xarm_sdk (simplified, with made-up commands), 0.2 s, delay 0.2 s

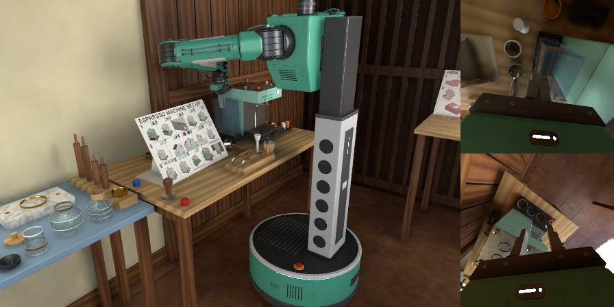R 455 -360 404, 0 0 -100, -70 -71 0, 40. L 476 76 204, -1 -8 -100, 0 -100 8, 3. Base. Camera -736 1467 628, 60 -72 -35, -77 -64 -2
right.set_servo_cartesian([455.3, -359.7, 404.0, -179.8, 0.0, -44.7])
right.set_gripper_position(306)
left.set_servo_cartesian([475.5, 75.9, 204.5, 175.7, 0.4, -0.1])
left.set_gripper_position(22)
base.move(0.0, 0.0, 0.0)

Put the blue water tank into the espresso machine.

right.set_servo_cartesian([455.2, -359.4, 404.3, -179.9, 0.0, -44.6])
left.set_servo_cartesian([475.2, 66.1, 205.9, 179.3, 0.4, 0.0])
left.set_gripper_position(0)
base.move(0.2, 0.1, 0.0)
